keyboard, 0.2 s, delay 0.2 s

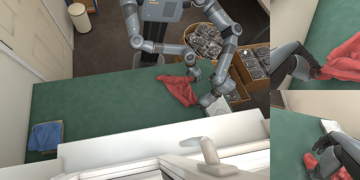R 445 933 495, -1 100 0, 78 1 -63, 52, tips 17 12 123, 27 81 125, 6 81 125, -16 81 121. L 442 908 266, -1 100 -1, 74 2 67, 0, tips 15 -38 124, 24 -51 125, 6 -47 125, -13 -48 121. Base. Camera 974, 1 93 38, 100 -1 0

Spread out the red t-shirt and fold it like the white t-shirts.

R> d2 f7 e2
